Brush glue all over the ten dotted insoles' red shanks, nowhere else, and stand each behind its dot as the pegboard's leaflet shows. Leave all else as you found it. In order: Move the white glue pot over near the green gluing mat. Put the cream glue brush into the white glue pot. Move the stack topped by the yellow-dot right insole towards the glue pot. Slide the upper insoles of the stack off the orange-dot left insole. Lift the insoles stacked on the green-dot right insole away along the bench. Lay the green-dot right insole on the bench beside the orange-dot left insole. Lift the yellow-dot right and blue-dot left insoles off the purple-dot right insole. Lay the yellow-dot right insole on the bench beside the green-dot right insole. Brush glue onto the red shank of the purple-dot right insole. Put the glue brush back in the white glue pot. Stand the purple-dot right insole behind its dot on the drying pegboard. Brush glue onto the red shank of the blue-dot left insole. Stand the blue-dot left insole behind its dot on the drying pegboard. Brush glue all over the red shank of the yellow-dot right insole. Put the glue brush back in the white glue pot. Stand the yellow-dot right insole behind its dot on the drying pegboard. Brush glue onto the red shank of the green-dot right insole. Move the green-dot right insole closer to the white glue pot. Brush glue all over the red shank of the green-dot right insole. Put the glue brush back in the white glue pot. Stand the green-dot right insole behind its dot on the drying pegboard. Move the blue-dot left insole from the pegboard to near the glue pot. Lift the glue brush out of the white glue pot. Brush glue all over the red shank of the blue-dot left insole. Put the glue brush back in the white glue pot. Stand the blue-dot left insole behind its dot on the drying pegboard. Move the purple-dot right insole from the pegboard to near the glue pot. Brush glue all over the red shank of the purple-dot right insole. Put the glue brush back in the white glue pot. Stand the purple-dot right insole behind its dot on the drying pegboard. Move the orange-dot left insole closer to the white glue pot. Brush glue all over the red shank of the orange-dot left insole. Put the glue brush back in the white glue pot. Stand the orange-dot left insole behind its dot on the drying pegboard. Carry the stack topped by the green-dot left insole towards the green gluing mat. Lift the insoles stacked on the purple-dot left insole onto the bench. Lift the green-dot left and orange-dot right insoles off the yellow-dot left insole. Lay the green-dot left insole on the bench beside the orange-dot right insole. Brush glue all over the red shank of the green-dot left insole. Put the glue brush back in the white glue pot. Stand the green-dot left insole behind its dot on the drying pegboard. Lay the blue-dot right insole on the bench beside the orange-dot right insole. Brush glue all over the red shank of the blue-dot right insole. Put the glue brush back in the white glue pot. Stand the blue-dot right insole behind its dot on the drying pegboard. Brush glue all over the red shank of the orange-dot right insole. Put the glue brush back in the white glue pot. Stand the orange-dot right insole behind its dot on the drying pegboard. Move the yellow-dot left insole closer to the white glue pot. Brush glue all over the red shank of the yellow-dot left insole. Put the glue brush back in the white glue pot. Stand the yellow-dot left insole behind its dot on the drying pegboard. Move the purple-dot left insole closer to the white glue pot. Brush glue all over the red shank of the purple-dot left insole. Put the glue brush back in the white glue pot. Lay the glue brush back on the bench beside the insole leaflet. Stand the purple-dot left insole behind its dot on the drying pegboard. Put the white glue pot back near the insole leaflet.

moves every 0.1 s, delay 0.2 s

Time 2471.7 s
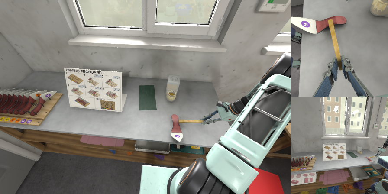C549 R602683352449585508503492600013e598552312 E506549

R499502501500500500500
R507502500
R511501499500500499500
R512500499
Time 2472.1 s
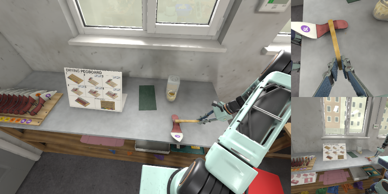C549 R598683352449586508503492600013e597551312 E506549

R512500499
R512500499
R510500499500500499500
R500498500
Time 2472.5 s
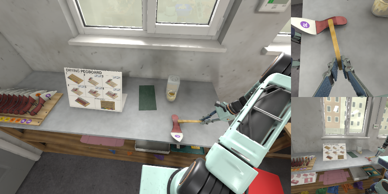C549 R603684352450586508503492600013e598552312 E506549

R488496501
R481497501
R480501501
R487502501
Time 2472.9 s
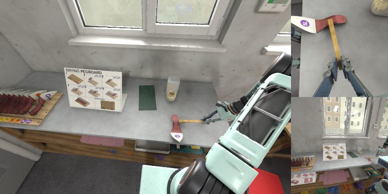C549 R603683352451587509503492600013e598551312 E506549

R498503500
R507502500
R512500499
R513499499500500499500
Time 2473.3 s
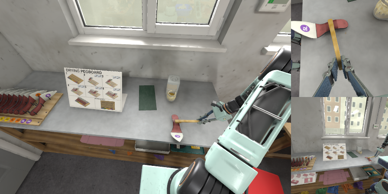C549 R597683352451587508502492600013e596550312 E506549

R512500499
R512500500
R510500500
R499499500
